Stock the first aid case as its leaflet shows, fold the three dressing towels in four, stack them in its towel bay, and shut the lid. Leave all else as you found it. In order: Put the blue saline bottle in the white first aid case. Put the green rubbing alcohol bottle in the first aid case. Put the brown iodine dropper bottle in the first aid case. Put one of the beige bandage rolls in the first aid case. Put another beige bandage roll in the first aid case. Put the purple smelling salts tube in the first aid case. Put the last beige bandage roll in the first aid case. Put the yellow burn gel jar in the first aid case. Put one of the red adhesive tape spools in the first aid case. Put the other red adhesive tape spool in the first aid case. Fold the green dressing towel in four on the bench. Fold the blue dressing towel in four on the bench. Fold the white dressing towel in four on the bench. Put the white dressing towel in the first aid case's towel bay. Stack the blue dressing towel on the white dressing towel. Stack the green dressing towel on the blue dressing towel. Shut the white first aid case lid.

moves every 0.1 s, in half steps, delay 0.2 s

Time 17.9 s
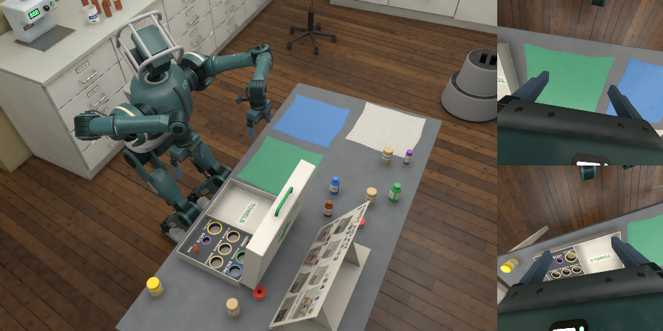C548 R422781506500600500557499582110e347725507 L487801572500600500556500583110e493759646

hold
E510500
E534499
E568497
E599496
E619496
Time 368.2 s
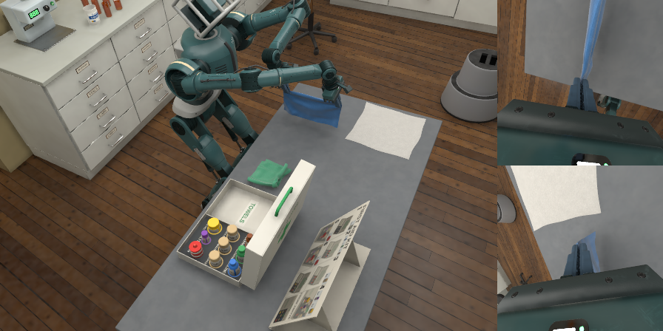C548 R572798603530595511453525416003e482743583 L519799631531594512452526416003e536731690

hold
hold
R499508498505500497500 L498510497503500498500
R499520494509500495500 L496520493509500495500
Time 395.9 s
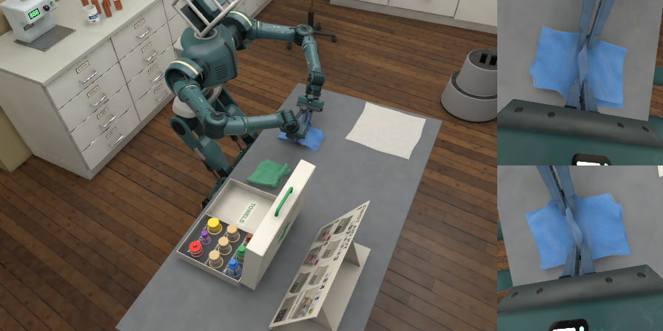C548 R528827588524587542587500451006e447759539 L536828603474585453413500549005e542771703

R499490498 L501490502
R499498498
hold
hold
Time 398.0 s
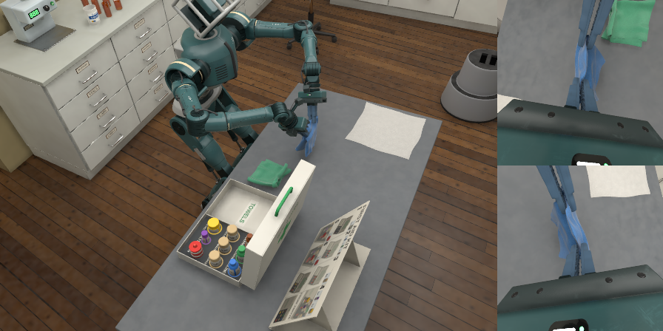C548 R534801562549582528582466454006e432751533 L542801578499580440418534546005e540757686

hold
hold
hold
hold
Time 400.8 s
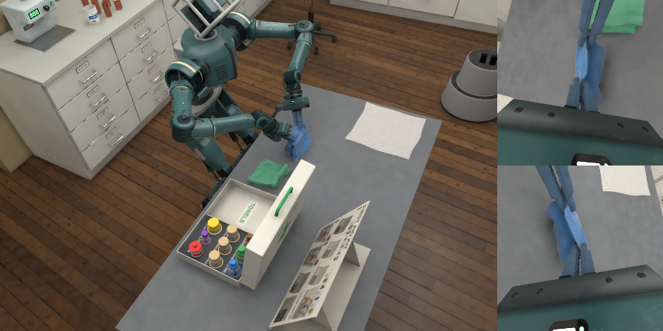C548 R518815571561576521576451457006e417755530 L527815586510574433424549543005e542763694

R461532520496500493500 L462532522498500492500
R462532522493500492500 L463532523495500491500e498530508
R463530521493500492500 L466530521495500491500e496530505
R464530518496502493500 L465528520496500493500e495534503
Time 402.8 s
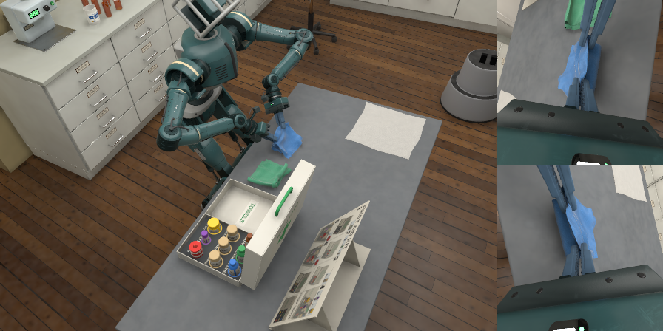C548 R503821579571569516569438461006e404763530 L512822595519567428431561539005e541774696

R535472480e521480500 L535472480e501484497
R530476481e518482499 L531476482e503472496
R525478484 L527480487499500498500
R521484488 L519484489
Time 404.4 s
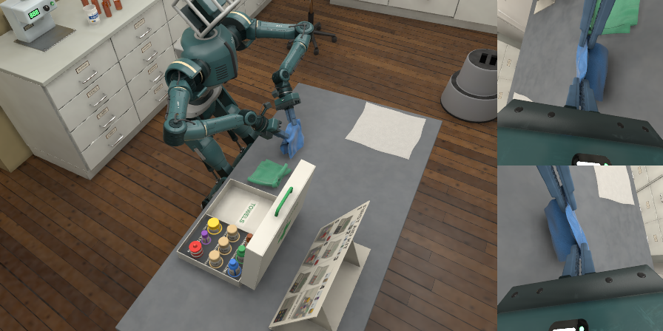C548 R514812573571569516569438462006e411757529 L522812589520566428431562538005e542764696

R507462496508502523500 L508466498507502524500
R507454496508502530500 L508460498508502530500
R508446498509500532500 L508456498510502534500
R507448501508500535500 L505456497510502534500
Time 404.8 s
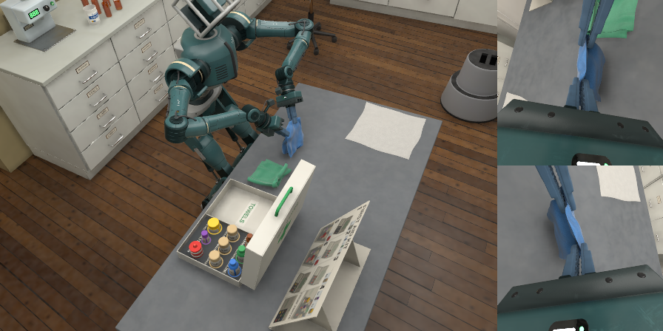C548 R515807572563576518575448459006e413752530 L523808588512571430425552541005e543760697

R507452501500502532500 L504462495500504532500
R507458501489504529500 L503470494487506530500
R505462502482506529500e557446528 L504476495480506530500
R507464501480506530500 L502478495479506528500
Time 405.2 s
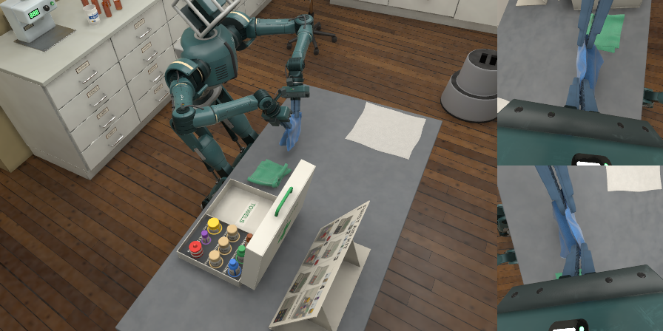C548 R517795572540590519585471457006e426742533 L525798587489573432415529544005e543758699

R507464501477504529500 L502480495479504528500
R505466502477504529500 L503482494477504529500
R506466503479504528500 L503484494477506529500
R506468503479504528500 L501486493476506527500
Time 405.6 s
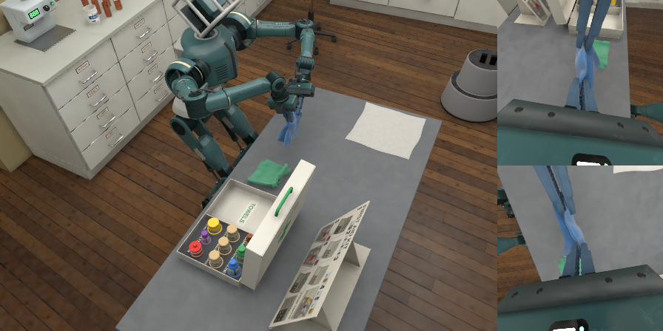C548 R518787572522597504588482457006e436733539 L525794586474559424412518543005e543765703

R505472504475504525500 L498488492475504525500
R506476506473504525500 L499490494474504524500
R506480506472504523500 L499490494471506521500
R503482505471504521500 L498492492471504521500
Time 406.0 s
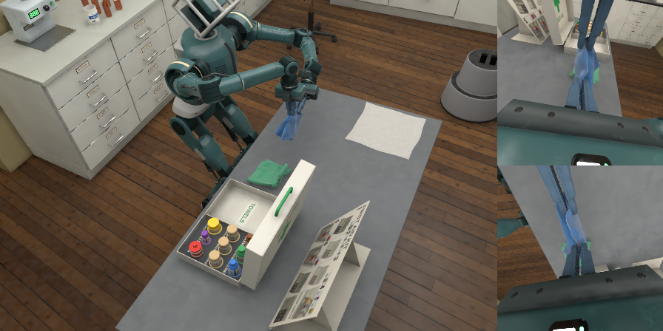C548 R520779572499599483589493456006e452724553 L525791584460535415411506545005e540782705

R503484505470504519500 L496494493471504521500
R504484507472504520500e542484562 L496494493470504519500
R505482509472504520500e540482567 L499498494470504519500
R504482507471504518500e536484567 L497496495472504520500
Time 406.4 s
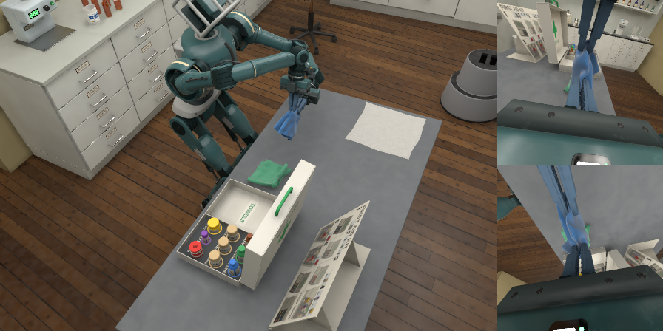C548 R520775574483591462588497454006e462720565 L525789583453508412412502547005e533798703

R503488505477502515500e529492555 L497496495479504516500
R503486505485502511500 L498494497485502511500
R501466502492500507500 L499470498491500505500
R500454500e494474526 L498456501497500502500
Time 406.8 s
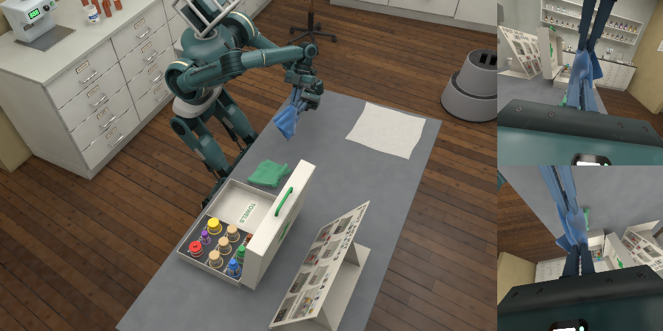C548 R521772575471580448587499452006e467718575 L524788581452487413413500549005e527807699

R498500501500500500500e497486515 L498500501
R501548502e505510497 L500548500
R502512499e502504499 L502512499
R499458498e492486507 L500458500
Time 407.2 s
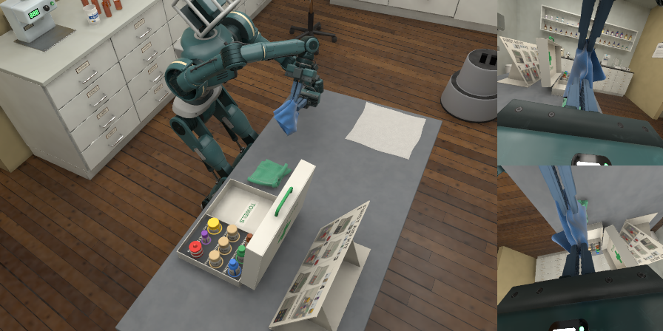C548 R521769576469578445587500451006e468717580 L524786581452483414413500549005e525809698

R497488502 L498488501
R501548502 L500548500
R503542498
R500502500 L500502500
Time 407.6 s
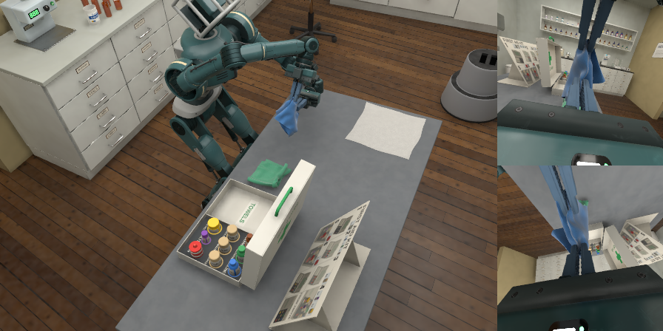C548 R521769576469578445587500451006e468717580 L524786581452483414413500549005e525809698

R498486501 L497488502
L500496500
hold
hold
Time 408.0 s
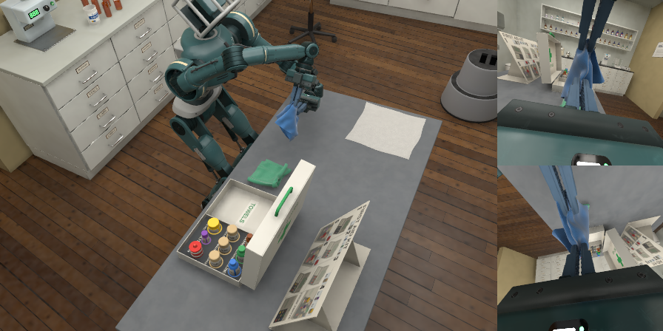C548 R521771575469578445587500451006e468717579 L524788581452482414413500549005e525809698

hold
hold
hold
hold
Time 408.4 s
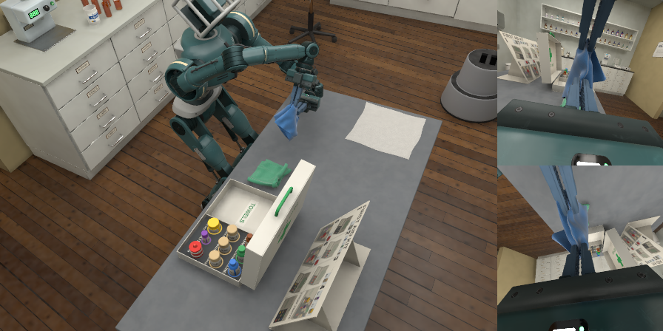C548 R521771575469578445587500451006e468717579 L524788581452483414413500549005e525809698

hold
hold
hold
hold
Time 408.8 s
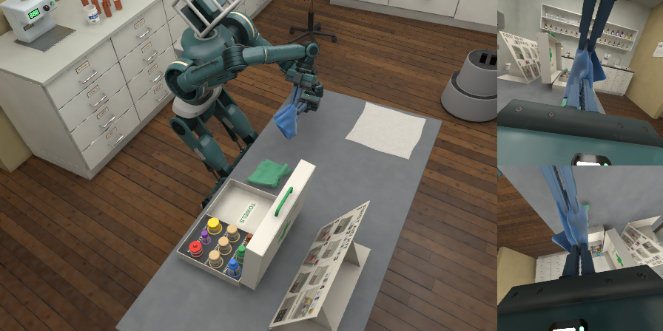C548 R521771575469578445587500451006e468717579 L524788581452483414413500549005e525809698

hold
hold
hold
hold
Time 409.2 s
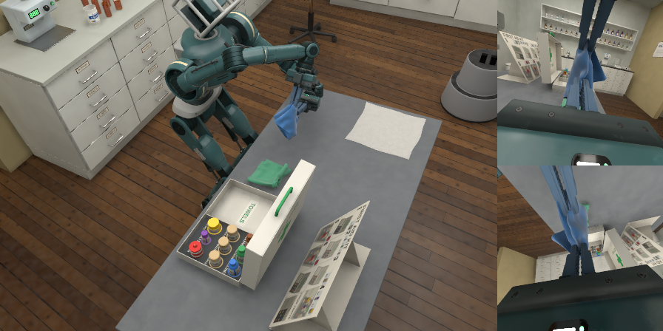C548 R521771575469578445587500451006e468717579 L524788581452483414413500549005e525809698

hold
hold
hold
hold
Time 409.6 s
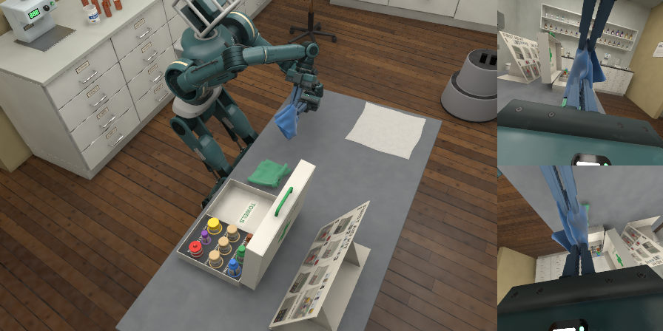C548 R521771575469578445587500451006e468717579 L524788581452483414413500549005e525809698

hold
hold
hold
hold
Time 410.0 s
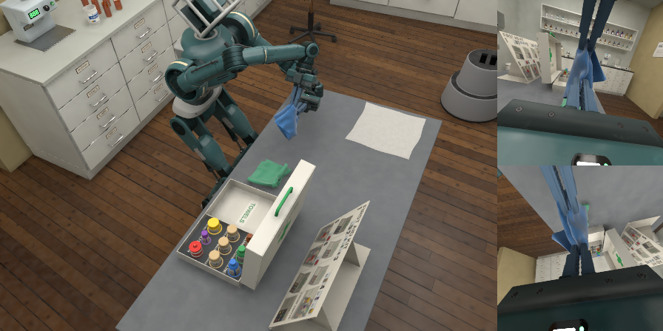C548 R521771575469578445587500451006e468717579 L524788581452483414413500549005e525809698

hold
hold
hold
hold
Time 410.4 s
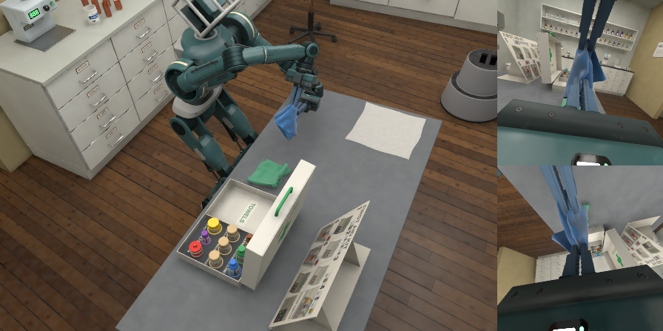C548 R521771575469578445587500451006e468717579 L524788581452483414413500549005e525809698

hold
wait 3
R503504496506500494500 L504502500507500496500
R505510493513498490500 L508504498513498490500
R508514489520496486500 L512506498520496486500
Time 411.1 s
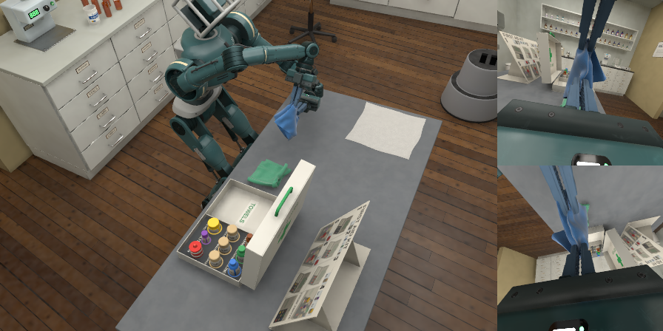C548 R522772575470579447587500451006e468717578 L525789581452485414413500549005e526808698

R510518485524496482500 L517508497525496484500e540444514
R511520482528496480500 L520508498528496480500
R514520483528496480500 L520510498528494480500
R514522483528496480500 L520510495528494480500
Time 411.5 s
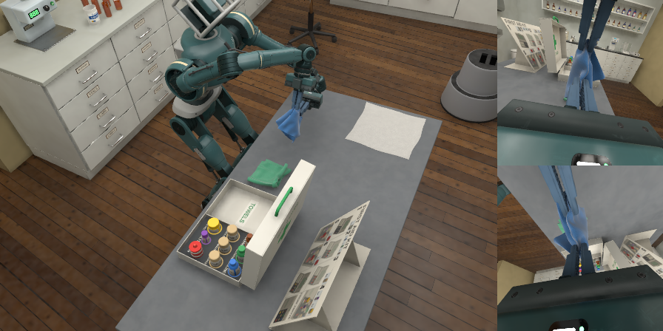C548 R523775572481589458588497453006e464717572 L528790581453503412412502547005e531800700

R514524483528496477500 L521510497529496479500
R514524480528496477500 L523510496528496477500
R517524481527496478500e465520453 L522510494528494477500
R518528483527496478500 L521510493528494477500
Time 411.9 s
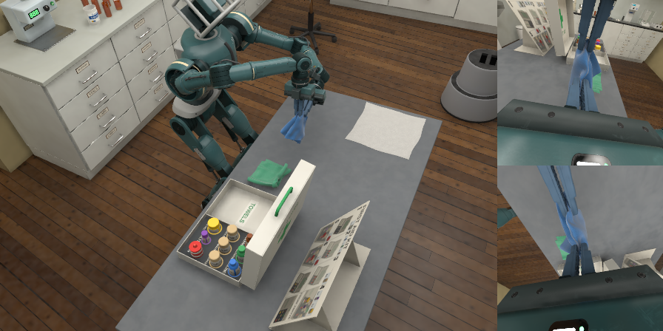C548 R527781568499598481589492456006e455722557 L533792580460532414411508544005e540783700

R516528484527496475500 L522510494528496477500
R516528484527496475500 L521512493528496477500
R518530483526496476500 L521512493526496476500
R519532485525498475500 L523512492525498475500
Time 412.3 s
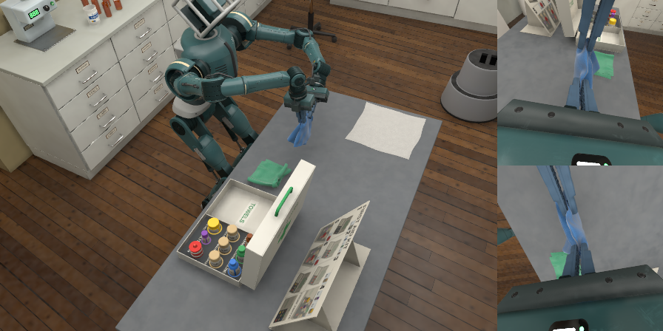C548 R530786565515599500589487457006e450726549 L538794579469553421411513543005e542773697

R519532485525500475500 L522512490525498475500
R516532484525498475500 L520512491526498476500
R516530484522498478500 L518512492524498477500
R514524488518500483500 L517510493519498480500
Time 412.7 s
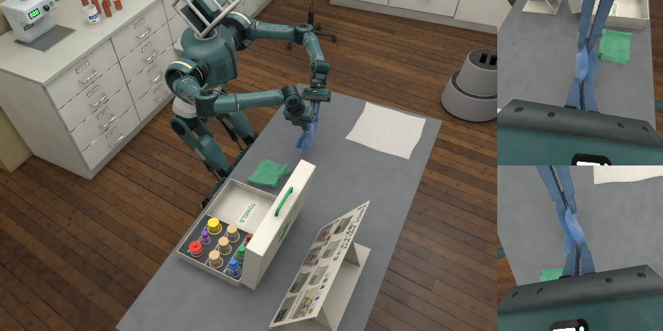C548 R535794562534591522586478455006e441739539 L543797577484574435414522546005e541760687

R509516492513500486500 L511506496513498486500
R504508495507500492500 L506502499508500493500
R502502499
hold
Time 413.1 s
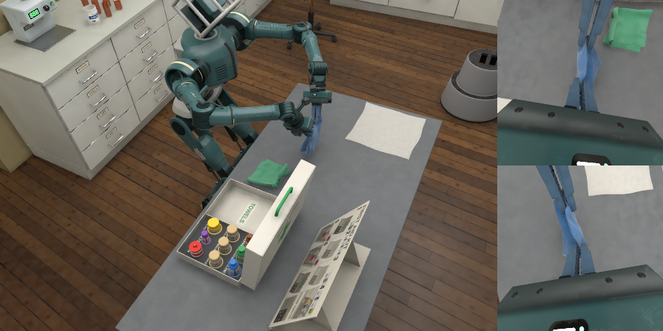C548 R537798560543585531584474453006e438746536 L545799576493582443416526547005e539755682

hold
hold
hold
hold
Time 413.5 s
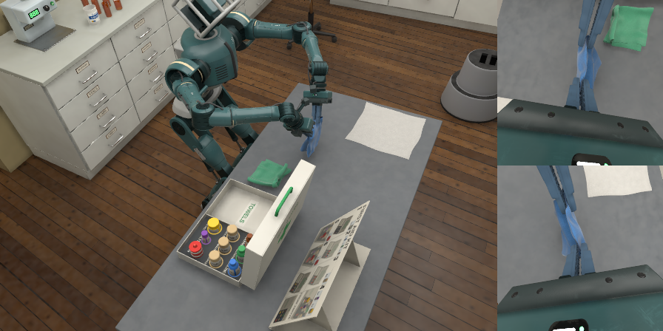C548 R537798560543585531584474453006e438746536 L546799576493582443416526547005e539755681

hold
hold
hold
hold
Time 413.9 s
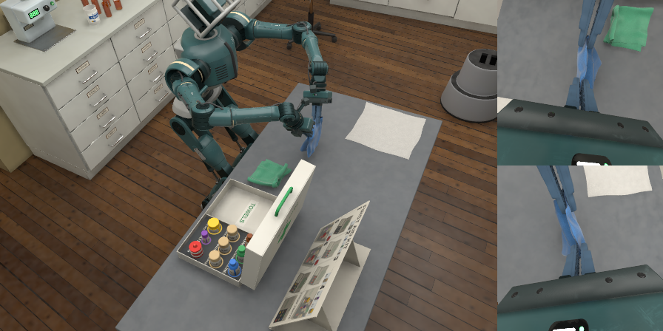C548 R537798560543585531584474453006e438746536 L546799576493582443416526547005e539755681

hold
hold
hold
R494496501501494502500 L490496503501492502500
R488490502501486502500 L481490506501486502500
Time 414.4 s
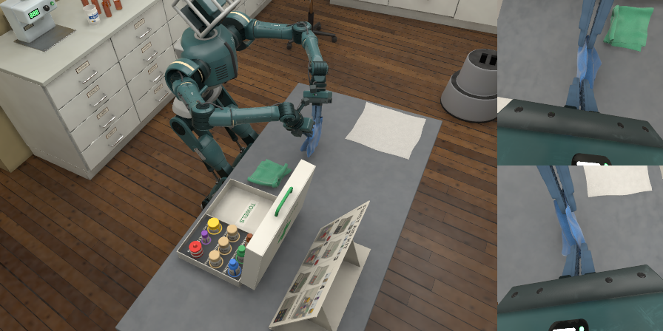C548 R537798560543585531584474453006e438746536 L546799576493582443416526547005e539755681

R483484503502478503500 L472484507502480503500
R480480505503472505500 L464480509503472505500
R476478507502470508500 L458478512502468508500e497456511
R476476507502468508500 L455476514502468508500
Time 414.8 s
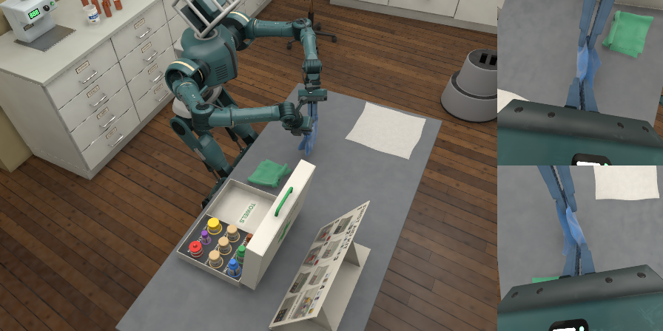C548 R534796561537585537590477463006e438746536 L541796577498582443410523537005e539752683

R476476507501468506500 L454476512502468508500
R474476508501468506500e514488508 L455476509502468508500
R474474508500468509500 L457476508502468508500
R474474508500466509500 L454474508500468509500
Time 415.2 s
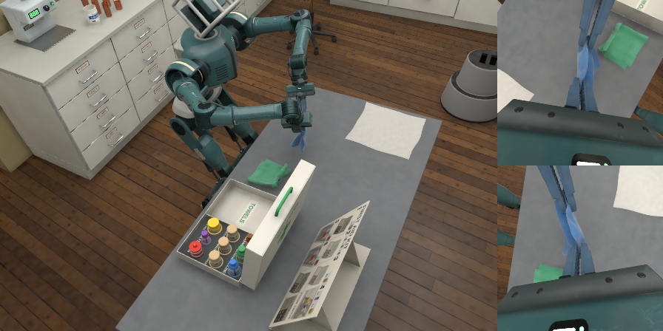C548 R528790562520586546598483489006e441745537 L530790580508583445402517511005e537741684

R474476508499466507500 L453474506500468509500
R473474509499468507500 L456474507499468507500
R474474510499468507500 L453474506499466507500
R474474510498468508500 L453474506499466507500
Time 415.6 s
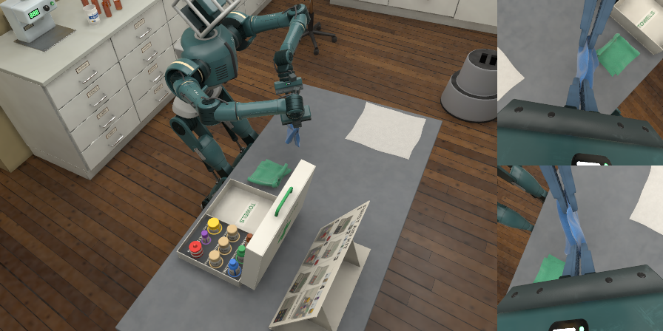C548 R522784564502587549598489514006e445743540 L520785581516584448402511486005e534733681

R474476510498468508500 L454476503498468508500
R474478510497468506500 L456476504498468508500
R475480512497468506500 L458478503498470508500
R476480511497470506500 L458480503497472506500
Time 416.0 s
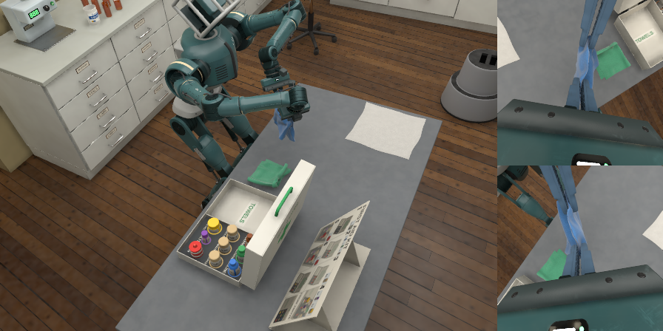C548 R517779566488587547593494535006e448741542 L511780582523584452407506464005e530728677

R482482508498476505500 L465484503498476505500
R487488505497484504500 L476488502497484504500
R492494502499492503500 L488494500499492503500
R498498501
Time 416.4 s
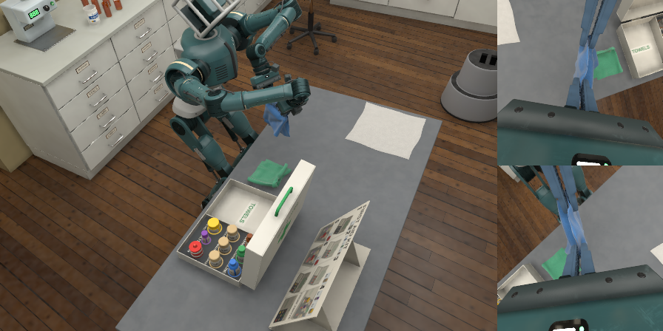C548 R512775568474588541584500554006e451739545 L502775583529585455416500446005e524722672

hold
L500500500500500500500
hold
hold
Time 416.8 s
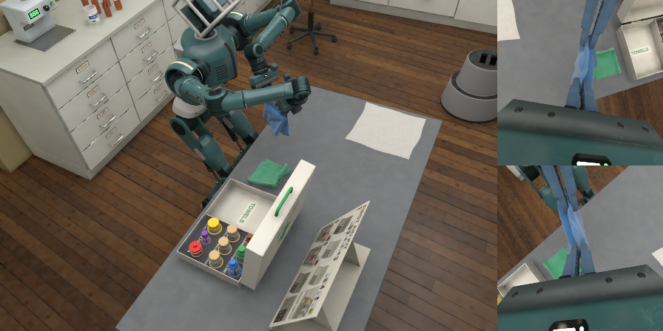C548 R512774568473587541583500555006e452738545 L502775583529585456417500445005e523721671

hold
hold
hold
hold
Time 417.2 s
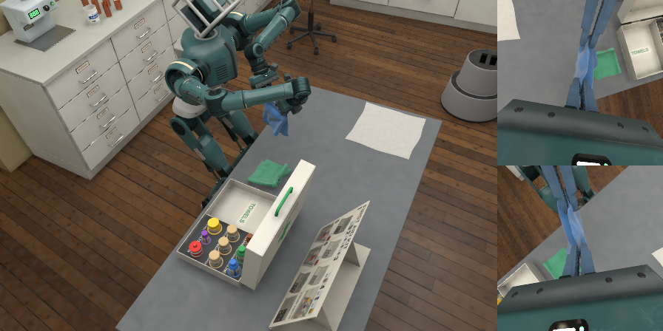C548 R512774568473587541583500555006e452738545 L502775583529585456417500445005e523721671

hold
hold
hold
hold
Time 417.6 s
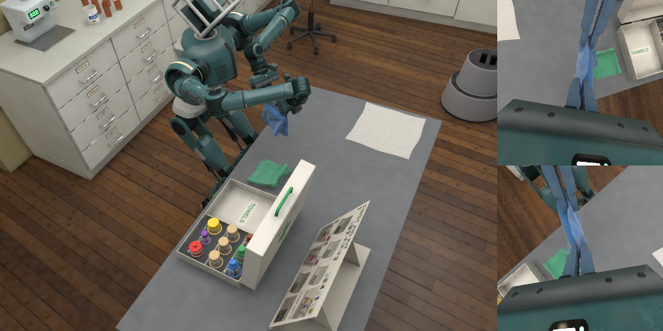C548 R512774568473587541583500555006e452738545 L502775583529585456417500445005e523721671

hold
R507504496501506497500 L511504499501506497500
R516508491502512495500e499498498 L523508496503512496500
R527512487502520495500 L537512493502520495500
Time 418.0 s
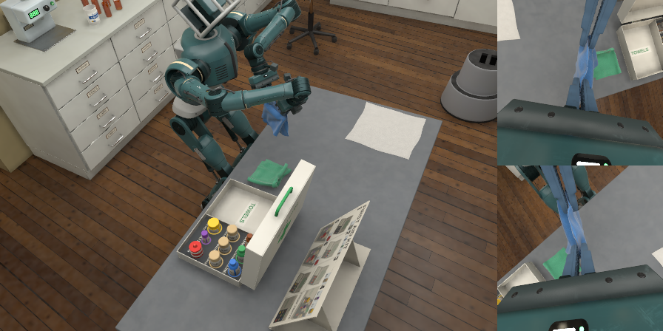C548 R512774568474587541584500555006e452738545 L502775583529585456416500445005e523721671

R532516484503526494500 L547516490502526492500
R536520482504530491500 L553516488504530491500
R537518479503532489500 L555516487504530491500e521522518
R537518479503532489500 L556518489504530491500e519522517
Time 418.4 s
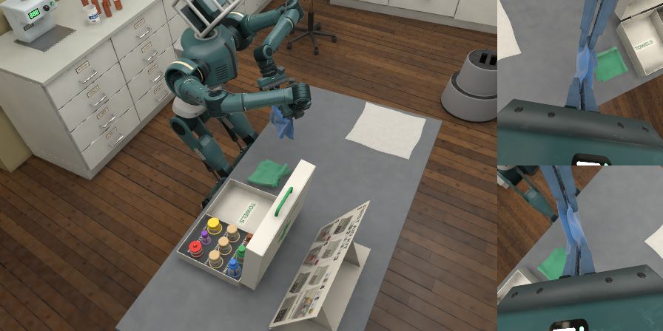C548 R519778565488587547593493537006e451740544 L512779580525584453407507463005e529727675

R538520481503532489500 L556520489503530489500
R539520483501532490500 L557522486501532490500
R539520483500530491500 L557520486501532490500
R537522484501530490500 L557522486500532488500
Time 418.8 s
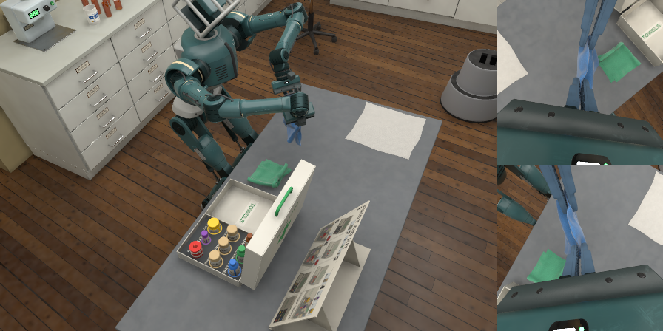C548 R527782561506587549598485514006e449743542 L525783578520584449402515486005e533733678

R537522484500532488500 L557522486499530489500
R537522484499532489500 L556522485500530491500
R538522486500530491500 L554520486500530491500
R538522486500528491495 L554522486497528490500
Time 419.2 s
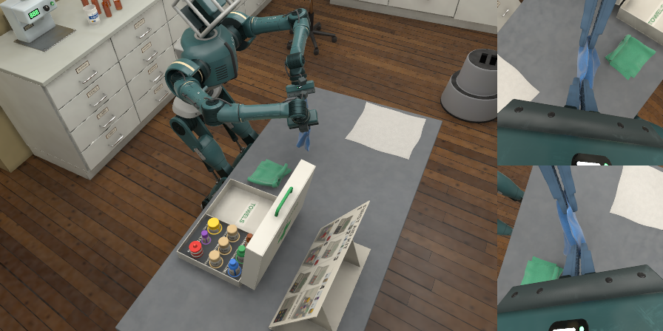C548 R535787558523586547597478493006e448745541 L536787575514583446402521506005e535739680

R536522487498526492500 L553522484497526490500
R536522487496526493500e505500502 L552522482498526492500
R536524487496526493500e506496503 L552520482498526492500
R534520488498524492500e505504502 L548520484498524492500
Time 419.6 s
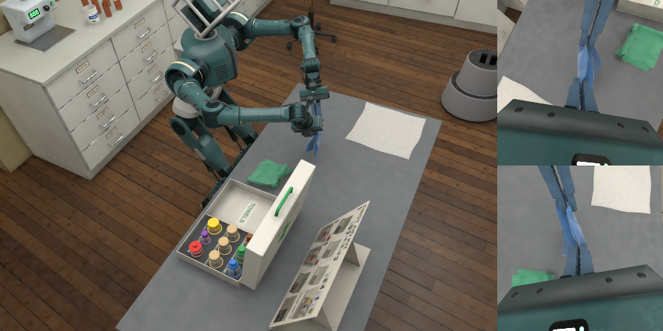C548 R543792555537584540592472473004e447748540 L548792572508581442408528527005e537747679

R532518487499524494500e508508502 L544520484497524495500
R526516490498520497500e505504504 L536518487497520495500
R518512492498514497500e504500503 L527512491497514495500
R509506495498508497500 L514504497
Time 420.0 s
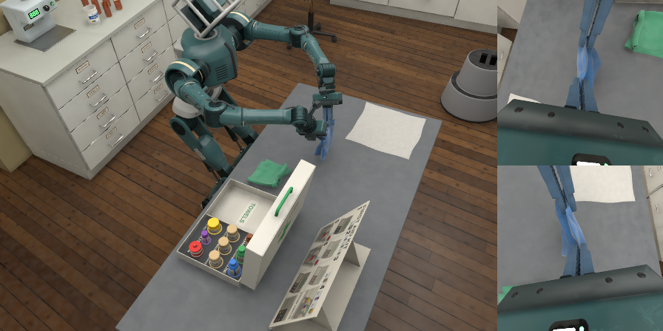C548 R551796552547583531585467458004e449748541 L558797568500580440415532542005e536755673

hold
hold
hold
hold
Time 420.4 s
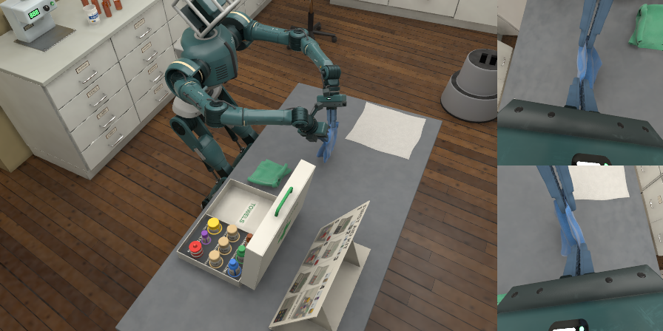C548 R552798551550582527582465454004e449748541 L561798567499579439418534546005e534757671

hold
hold
L503498501
hold
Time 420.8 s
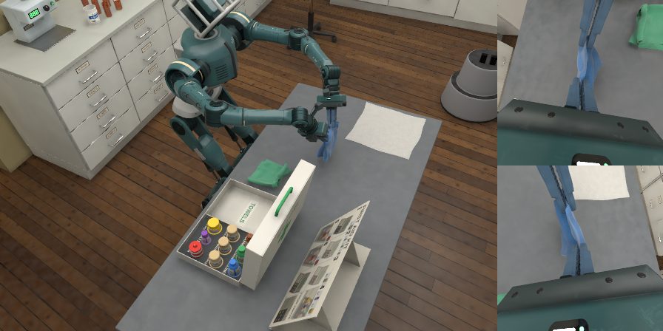C548 R552797551550582527582465454004e449748541 L561798567499579439418534546005e534757671

R500500500 L500498500
hold
hold
R493504504 L493504504
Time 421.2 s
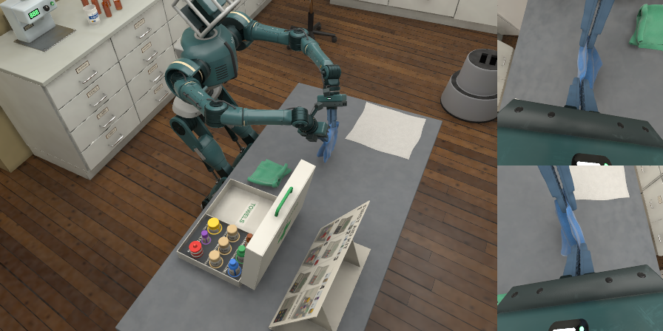C548 R552797551550582527582465454004e449748541 L561798567499579439418534546005e534757671

R486508508499500498500 L486510508501500497500
R479514512498500497500 L480514514500500496500
R474516515497500495500 L475516516497500495500
R470520517497500495500 L470520517497500495500
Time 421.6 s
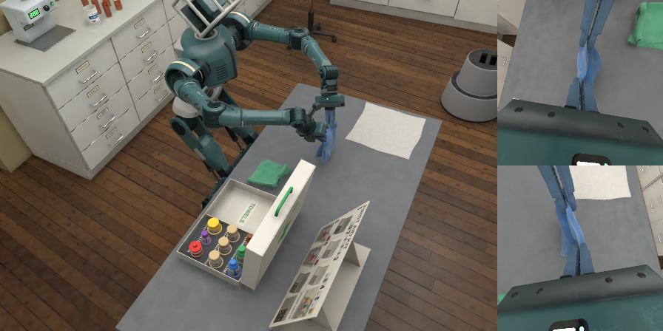C548 R550799553551582527581464455004e446748539 L558800569501579439418536546005e536757674

R469520518497500495500 L469522518497500495500
R469520518497500495500 L469520518497500495500
R469520518497500495500 L468520520497500495500
R470518517497500495500 L470520519497502495500
